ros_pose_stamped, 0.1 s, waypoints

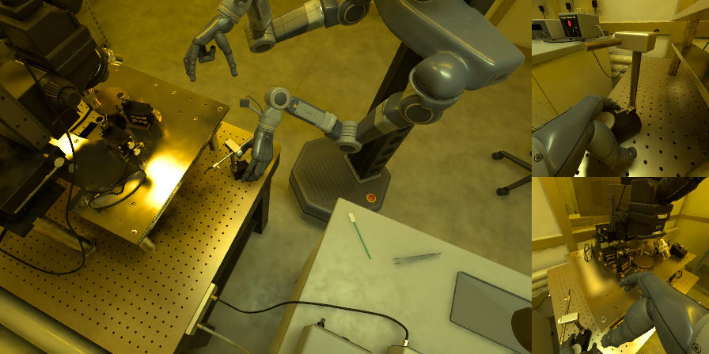R 573 -35 1081, 11 56 -82, 99 -16 2, 92, tips 15 -7 124, 24 101 125, 6 100 125, -10 40 66, -22 39 59. L 549 94 803, 60 -2 -80, -14 -99 -7, 76, tips 18 -8 124, 21 -101 125, 3 -96 126, -12 -95 121, -27 -89 109. Camera 659 577 1665, -17 -43 -89, -94 34 2
right_pose: {position: {x: 0.5725, y: -0.0350, z: 1.0814}, orientation: {x: -0.725, y: -0.621, z: -0.234, w: 0.186}}
right_gripper: {position: 0.0920}
right_thumb: {thumb_x: 0.0153, thumb_y: -0.0066, thumb_z: 0.1242}
right_index: {index_x: 0.0241, index_y: 0.1006, index_z: 0.1253}
right_middle: {middle_x: 0.0058, middle_y: 0.1003, middle_z: 0.1253}
right_ring: {ring_x: -0.0098, ring_y: 0.0401, ring_z: 0.0659}
right_little: {little_x: -0.0216, little_y: 0.0388, little_z: 0.0593}
left_pose: {position: {x: 0.5486, y: 0.0936, z: 0.8028}, orientation: {x: -0.946, y: 0.077, z: -0.314, w: 0.013}}
left_gripper: {position: 0.0758}
left_thumb: {thumb_x: 0.0178, thumb_y: -0.0076, thumb_z: 0.1244}
left_index: {index_x: 0.0208, index_y: -0.1007, index_z: 0.1253}
left_middle: {middle_x: 0.0034, middle_y: -0.0959, middle_z: 0.1257}
left_ring: {ring_x: -0.0121, ring_y: -0.0951, ring_z: 0.1214}
left_little: {little_x: -0.0274, little_y: -0.0892, little_z: 0.1092}

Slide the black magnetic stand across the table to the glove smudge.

right_pose: {position: {x: 0.5727, y: -0.0188, z: 1.0787}, orientation: {x: -0.726, y: -0.637, z: -0.205, w: 0.160}}
right_gripper: {position: 0.0927}
right_thumb: {thumb_x: 0.0152, thumb_y: -0.0062, thumb_z: 0.1245}
right_middle: {middle_x: 0.0058, middle_y: 0.1001, middle_z: 0.1253}
right_ring: {ring_x: -0.0098, ring_y: 0.0402, ring_z: 0.0659}
right_little: {little_x: -0.0211, little_y: 0.0388, little_z: 0.0600}
left_pose: {position: {x: 0.5496, y: 0.0959, z: 0.8030}, orientation: {x: -0.946, y: 0.098, z: -0.308, w: 0.006}}
left_gripper: {position: 0.0761}
left_thumb: {thumb_x: 0.0163, thumb_y: -0.0043, thumb_z: 0.1242}
left_index: {index_x: 0.0211, index_y: -0.0971, index_z: 0.1254}
left_middle: {middle_x: 0.0044, middle_y: -0.0929, middle_z: 0.1251}
left_ring: {ring_x: -0.0127, ring_y: -0.0983, ring_z: 0.1213}
left_little: {little_x: -0.0273, little_y: -0.0905, little_z: 0.1089}
